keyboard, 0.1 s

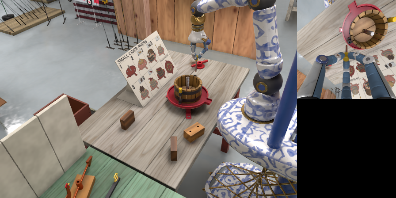R 204 667 1176, 1 100 -1, -100 1 6, 10, tips 0 -14 146, 11 6 146, -12 6 146. Base. Camera 914, -5 62 78, 100 8 0

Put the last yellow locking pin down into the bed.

> a1 f1 s2 x10
